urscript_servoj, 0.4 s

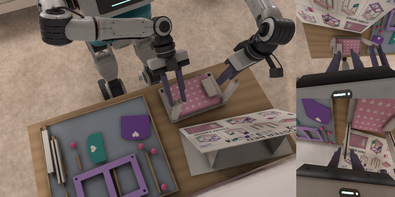R joints 120 5 -109 97 -108 76 -80, 562 25 191, 71 -5 -70, 6 100 0, 36. L joints 114 19 -104 41 -59 106 -150, 575 196 245, -11 -16 -98, 12 -98 15, 39. Torso joints 297. Base. Camera 823 -191 963, -37 15 -92, 41 91 -1
servoj([2.0909, 0.0805, -1.8946, 1.6854, -1.8931, 1.3212, -1.4024]) # right
rq_move(183) # right
servoj([1.9963, 0.3331, -1.8152, 0.7070, -1.0355, 1.8474, -2.6121]) # left
rq_move(178) # left
set_torso([0.297])
set_base([0.000, 0.000, 0.0000])

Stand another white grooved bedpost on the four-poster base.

servoj([2.1428, 0.1758, -1.8307, 1.7782, -1.8231, 1.3766, -1.2938]) # right
servoj([1.9961, 0.3320, -1.8154, 0.7056, -1.0356, 1.8477, -2.6124]) # left
set_base([0.000, 0.000, -0.0002])
